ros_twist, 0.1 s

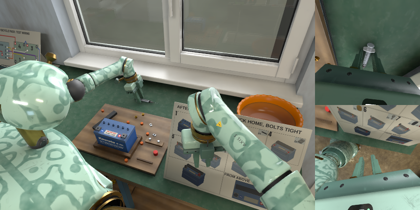R 402 -263 228, 0 -1 -100, 63 -77 1, 21. L 707 264 15, 7 -24 -97, 97 26 0, 28. Base. Camera 56 -415 772, 57 49 -66, 60 -80 -8

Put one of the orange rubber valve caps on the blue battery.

right_twist: {linear: {x: 0.000, y: 0.000, z: 0.000}, angular: {x: 0.00, y: 0.00, z: 0.00}}
right_gripper: {position: 0.021}
left_twist: {linear: {x: -0.003, y: 0.004, z: 0.026}, angular: {x: 0.00, y: 0.00, z: 0.00}}
left_gripper: {position: 0.028}
cmd_vel: {linear: {x: 0.000, y: 0.000}, angular: {z: 0.00}}
